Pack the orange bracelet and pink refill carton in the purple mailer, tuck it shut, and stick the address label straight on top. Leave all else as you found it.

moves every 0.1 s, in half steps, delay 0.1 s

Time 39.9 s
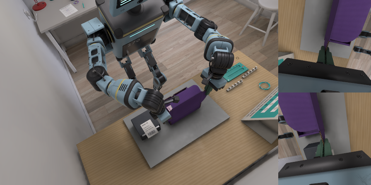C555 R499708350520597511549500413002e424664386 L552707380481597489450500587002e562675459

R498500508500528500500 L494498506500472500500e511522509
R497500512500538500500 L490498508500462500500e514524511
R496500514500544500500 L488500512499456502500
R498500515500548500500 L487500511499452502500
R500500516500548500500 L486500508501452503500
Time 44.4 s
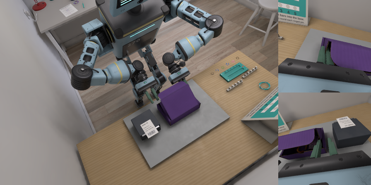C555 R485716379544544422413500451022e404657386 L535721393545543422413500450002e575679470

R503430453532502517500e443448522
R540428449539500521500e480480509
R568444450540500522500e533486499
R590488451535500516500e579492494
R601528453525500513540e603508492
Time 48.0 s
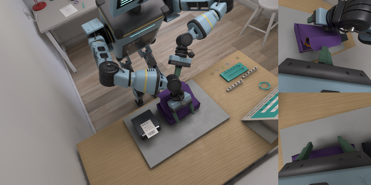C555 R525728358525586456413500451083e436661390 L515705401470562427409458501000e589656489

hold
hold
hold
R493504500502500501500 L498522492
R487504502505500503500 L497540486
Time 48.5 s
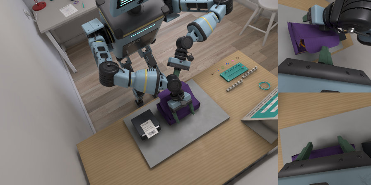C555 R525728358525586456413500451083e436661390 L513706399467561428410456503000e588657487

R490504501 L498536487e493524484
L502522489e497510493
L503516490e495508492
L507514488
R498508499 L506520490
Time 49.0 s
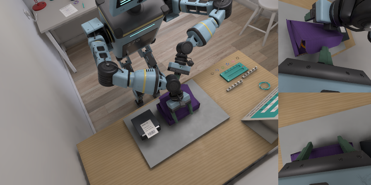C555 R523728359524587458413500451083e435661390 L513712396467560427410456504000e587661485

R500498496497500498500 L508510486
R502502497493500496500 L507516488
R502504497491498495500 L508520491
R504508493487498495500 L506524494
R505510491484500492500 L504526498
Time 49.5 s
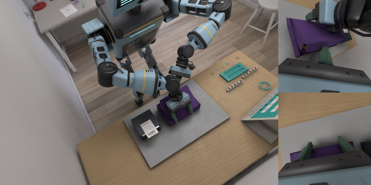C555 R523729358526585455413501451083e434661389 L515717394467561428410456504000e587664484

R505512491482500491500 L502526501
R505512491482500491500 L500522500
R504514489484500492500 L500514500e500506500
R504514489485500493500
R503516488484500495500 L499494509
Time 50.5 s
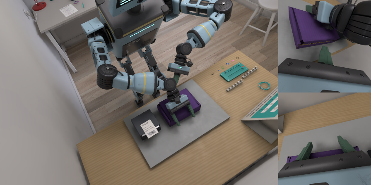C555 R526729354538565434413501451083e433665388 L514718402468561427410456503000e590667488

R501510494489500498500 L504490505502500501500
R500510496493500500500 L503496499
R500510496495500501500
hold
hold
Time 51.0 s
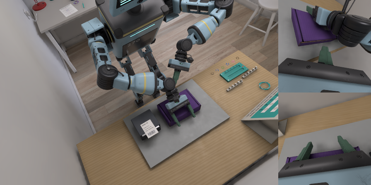C555 R526729354541559430413501451083e433665388 L514715405467561428410456503000e591664490

hold
R499510497
L501502498
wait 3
R499482497 L509502505505508491528
R497454498500498500460 L520502514512518484500
R486440503512486496460 L526498523517526475500
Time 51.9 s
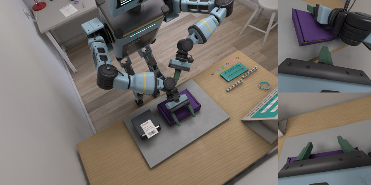C555 R526727353540559430413501451083e433665388 L516715405467564431409459506000e591662490

R470448510523472493460 L532498528522532471500
R461466511531464491466e400466489 L535498531524534468500e485444505
R461482514535460488500e405474494 L537498532521536468500e484450507
R466488514533464487500e419488498 L537500532515536474500e493466512
R467488515530468490500e431510498 L535498528510534480500e506492517
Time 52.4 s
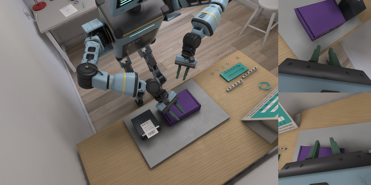C555 R517716356561568460431522431034e412656386 L525715413469584455406482530028e588643493

R468488514527470490500e437534497 L532500528505534484500e514508523
R469490512527470490500e443554498 L532502524495534490500
R467492513528470491500e452568499 L532502524486534496500
R464488513530466490500 L532502524478536501500
R458488519532462489500 L535502528475540503500
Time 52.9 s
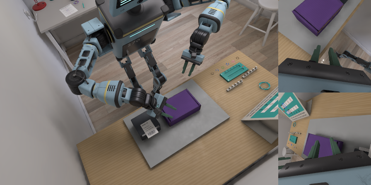C555 R508713360573568497454546424034e396666386 L534715421465585462419492558028e592646501

R455478520536460487500 L534498525475538506500
R453480521538458488500 L527504521480532507500
R451478520537458485500 L518502513486522503500
R449478518536458487500 L507500504493510500500
R448478517537458489500 L500500500
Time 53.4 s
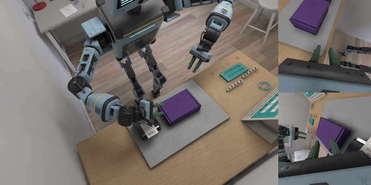C555 R495707364573551545490573433034e393678386 L540715426450576459439502579028e600659516

R448476517538458488500
R454480514532464489500
R465486512523472493500e543500495
R476492509515480498500
R488494504508488498500
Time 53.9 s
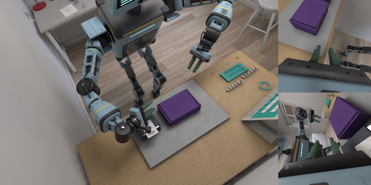C555 R483701367557528577516589456034e402682385 L540715426450576459439503579028e600659517

hold
R500500500502498501500
hold
hold
hold
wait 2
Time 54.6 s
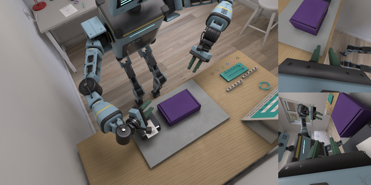C555 R482701368554525580518590460034e406682385 L540715426450576459439503579028e600659517

L499500502
hold
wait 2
B501498500
B504494502
B508489504
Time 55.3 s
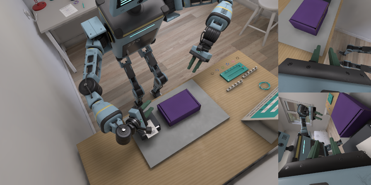C555 R482701367554525580518590460034e406682385 L540715426450576459439503579028e599659517

B511483505
B514477507
B517473509
B520469509
B521467510
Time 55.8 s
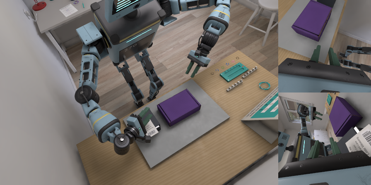C555 R479701356552525581519590460034e403682373 L536715416451576457437503577028e594659509

B522466511
B522466511
B522466510
B521468510
B518471509
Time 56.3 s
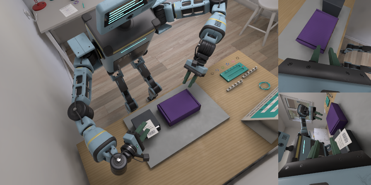C555 R475701337549525584520590461034e399682352 L530715399453576455434503575028e584659495

B516475508
B513480506
B509486504
B505491503
hold
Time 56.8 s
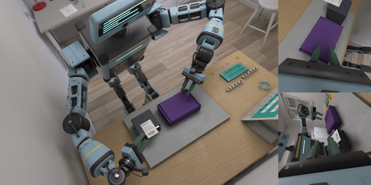C555 R473702325547525585521590462034e396682337 L526715389454576454432503573028e577659485

hold
hold
hold
hold
hold
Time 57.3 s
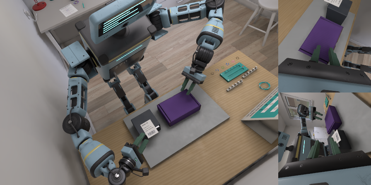C555 R473701325547525585521590462034e396682336 L526715389454576454432503573028e577659485

hold
R500506500 L500504500
R501532498505500504500 L502520504
R503558500509502504500 L502538507500502500500
R508564506508502503500 L502540504
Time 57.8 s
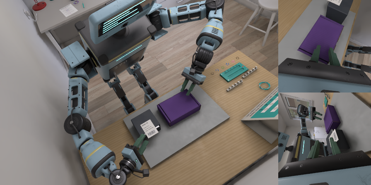C555 R473706325546524585520591464034e397684336 L526718390454576454432503573028e577660485

R509556514505500504500 L503532500
R513542522503500502500 L501526498
R516528529 L500522500
R520518534 L500514500
R518512533
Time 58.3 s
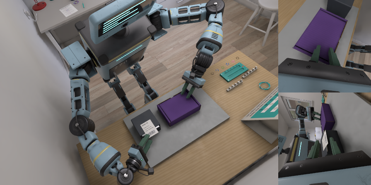C555 R477718331547521586518593467034e399691338 L527725390453576454433503574028e577664484

R512506521
hold
hold
R501500498500500500466
hold
R500500500
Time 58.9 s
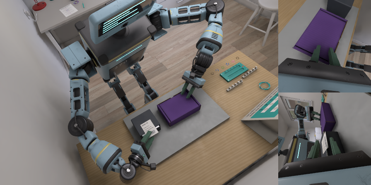C555 R479719335547521586518593467033e397692338 L527725390453576454433503574028e577664484

hold
hold
hold
R501502498
R501480498
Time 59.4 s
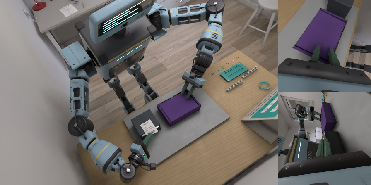C555 R479718335547521586518593468000e397692338 L527725390453576454433503574028e577664484

R500456500
R498442503
R496446509
R498462506e484478495
R499482502
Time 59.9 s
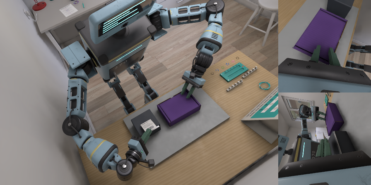C555 R478706336547522586518593467000e393688337 L527725390453576454433503574028e577664484

R498494499
R500498500
hold
hold
R527500515497500498500
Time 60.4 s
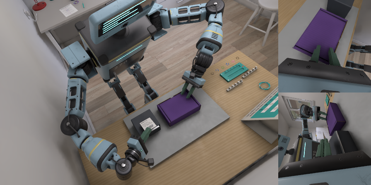C555 R478705336547522586518593467000e392686336 L527725390453576454433503574028e577664484

R555500533491500496500
R580500549488502493500
R595498560484502491500
R601500569483502493500
R600504573483502493500e554492507
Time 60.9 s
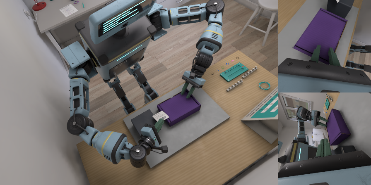C555 R497704349549528583523588458000e399686337 L527725390453576454433503574028e577664484

R594506579486502492500e556494509
R585508577486502492500e552496511
R560520564488502493500
R536528546491502496500
R513536529494502498500
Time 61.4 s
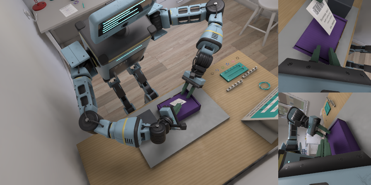C555 R518707368552534578528580447000e413686339 L527725390453576454433503574028e577664484

R501540516494500498500 L500506500503500500487
R500536500491500496500 L497494498
R502530491488500493500 L490482493
R503528490483500490500 L466478482
R504526491480500490500 L446486473e491478451
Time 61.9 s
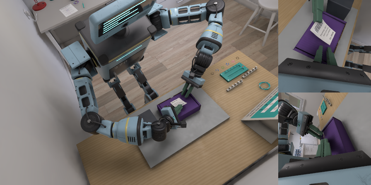C555 R519716370554539575531573439000e413689340 L525723389453576455432502574015e577663483

R502516494488500493500 L450502471e491482448
R500504497495500496514 L471514476e493492462
L489520487
R500498503 L497520498
R500496503 L500514500
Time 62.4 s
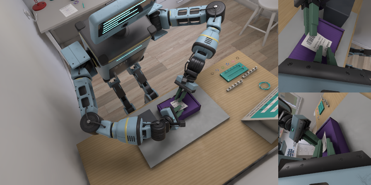C555 R519719369555542572535567434014e412690340 L516725383453576455432502574015e575660473

R500496500
R507484488
R509466474 L500508503
R501448468 L499498502
R485436469500500500540 L495486496
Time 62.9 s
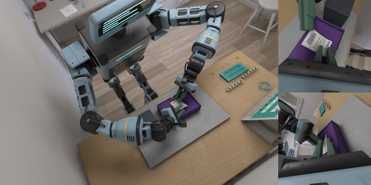C555 R520714366555542572534567434014e413688340 L516725383453576454432503574015e575661473

R467416471500500500540 L481486476
R452400474502500501540e457446484 L468500462
R443398483502500501527e449444485 L477514471
R440402493e444452489 L493518490
R449418502e453464493 L500512500
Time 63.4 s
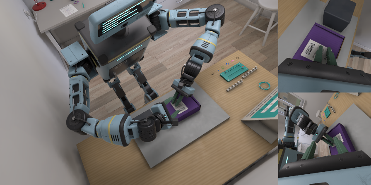C555 R508689360555543572534567434059e404675336 L511725377454576455432502574015e573659465

R463436503e465470497 L500508503500500500500
R480466500 L502498501
L504488495
L516486467
L527498446
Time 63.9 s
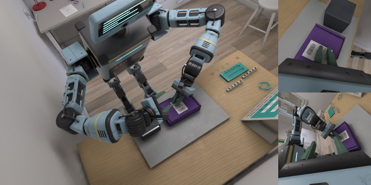C555 R501678360555543572534567434059e397669335 L512723376453576455432503574015e573660465

L520514460
L508518486
L503512500
L502510501
L503500502e498490499
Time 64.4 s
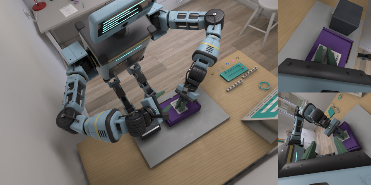C555 R501678360555543572534567434059e397669335 L515724369453576454433503574015e572663460

L505488506
L519490524
L532500541
L525514531
R500500500 L510520510
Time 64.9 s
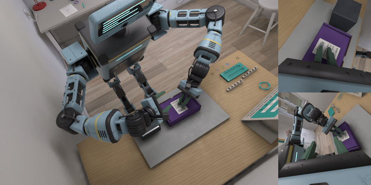C555 R502678360555543572534567434059e397669335 L520724374453576455432503574015e574662466

L500514500
hold
hold
hold
L503484502501500498540
L510458510501500498540
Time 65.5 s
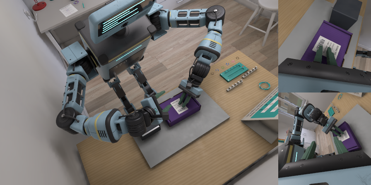C555 R501678360555543572534567434059e397669335 L520724375453576455433503574017e574663468

L536442532500500500535
Re500502500 L563446559e514488582
L578450572e512494598
L582454575e506500596
L582456575e500502594
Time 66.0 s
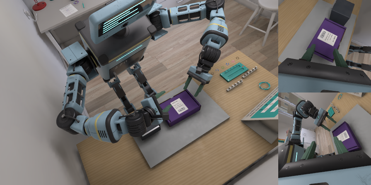C555 R501678360555543572534567434059e397669335 L535710388454576454432503574060e577660484

L582456575
L582456575
L580456571
L563466559
L546476542
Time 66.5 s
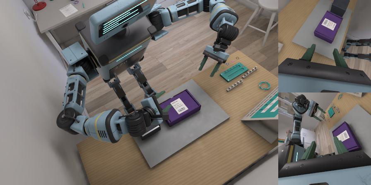C555 R501678360555543572534567434059e397669335 L556699408453576454432503574060e576662507

L526486522
L513492509
L505498504
hold
hold
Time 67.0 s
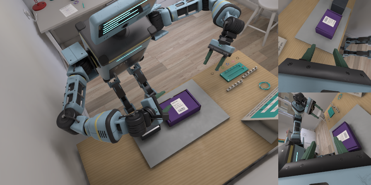C555 R501678360555543572534567434059e397670335 L561696413453576455433503574060e575663512

hold
hold
hold
hold
hold
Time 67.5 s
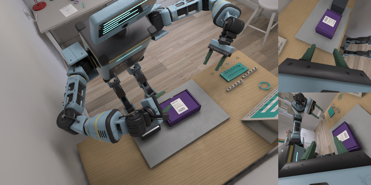C555 R501678360555543572534567434059e397670335 L561696413453576455433503574060e575663512

hold
hold
hold
hold
hold
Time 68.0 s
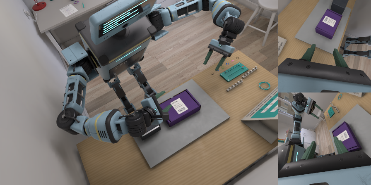C555 R501678360555543572534567434059e397670335 L561696413453576455433503574060e575663512

done
